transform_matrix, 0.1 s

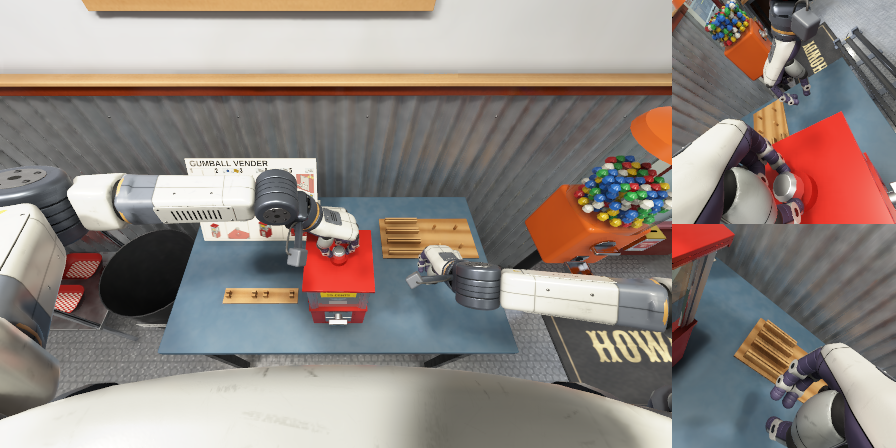R 399 -230 222, 0 0 -100, 100 0 0, 15, tips 15 32 124, 23 62 126, 6 62 126, -10 40 66, -21 39 60. L 408 -8 327, 0 1 -100, -20 98 1, 14, tips 15 -26 124, 15 -66 126, 6 -44 65, -10 -42 58, -21 -41 52. Base. Head 0 56. Camera 121 0 864, 56 0 -83, 0 -100 0
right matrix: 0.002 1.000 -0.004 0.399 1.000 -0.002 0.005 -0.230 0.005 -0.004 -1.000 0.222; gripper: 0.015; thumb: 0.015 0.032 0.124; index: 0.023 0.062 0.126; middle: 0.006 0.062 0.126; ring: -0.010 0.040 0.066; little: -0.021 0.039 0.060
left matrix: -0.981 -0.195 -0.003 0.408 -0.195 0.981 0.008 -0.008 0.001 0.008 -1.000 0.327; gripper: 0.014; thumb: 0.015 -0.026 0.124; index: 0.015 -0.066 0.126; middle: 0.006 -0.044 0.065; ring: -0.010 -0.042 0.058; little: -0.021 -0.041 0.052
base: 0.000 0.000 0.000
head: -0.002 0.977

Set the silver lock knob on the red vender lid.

right middle: 0.006 0.062 0.125
left matrix: -0.986 0.169 0.000 0.410 0.169 0.986 0.008 -0.007 0.001 0.008 -1.000 0.327; gripper: 0.001; thumb: 0.015 -0.034 0.123; index: 0.017 -0.053 0.123; middle: 0.006 -0.044 0.066; ring: -0.010 -0.042 0.059; little: -0.021 -0.041 0.053
head: -0.003 0.977
